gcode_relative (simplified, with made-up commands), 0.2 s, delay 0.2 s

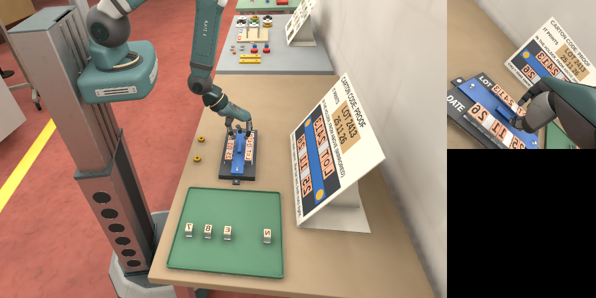R 408 -76 85, 1 -3 -100, 98 -21 1, 15, tips 15 26 124, 15 68 125, 7 44 74. Base. Camera 296 -849 671, 5 77 -63, 99 -11 -5

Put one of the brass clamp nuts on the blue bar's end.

G91 G1 X-0.2 Y0.0 Z18.5 A0.0 B0.0 C0.0 S14.9
